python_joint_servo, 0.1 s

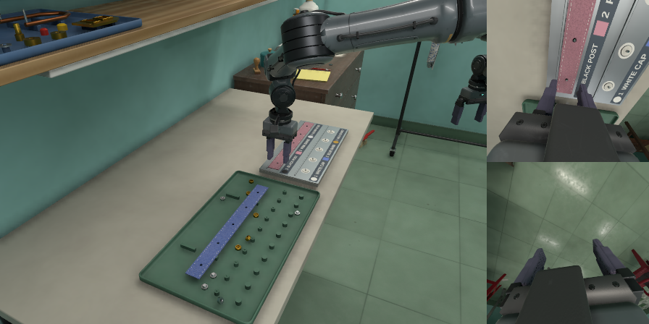R joints 17 1 3 84 -1 -101 -2, 527 -268 46, 0 0 -100, 0 -100 0, 94. L joints 61 68 -87 81 -65 -7 62, 428 509 49, -1 1 -100, -64 -77 0, 42. Torso joints 480. Base. Camera -502 835 627, 83 -19 -52, -23 -97 -1
right.servo_j([0.290, 0.011, 0.048, 1.473, -0.011, -1.763, -0.039])
right.gripper.move(0.094)
left.servo_j([1.073, 1.187, -1.526, 1.413, -1.136, -0.123, 1.074])
left.gripper.move(0.042)
torso.move(0.480)
base.move(0.000, 0.000, 0.000)

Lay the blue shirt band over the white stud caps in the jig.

right.servo_j([0.290, 0.012, 0.047, 1.472, -0.011, -1.762, -0.038])
left.servo_j([1.020, 1.317, -1.525, 1.488, -1.074, -0.101, 1.021])
left.gripper.move(0.045)
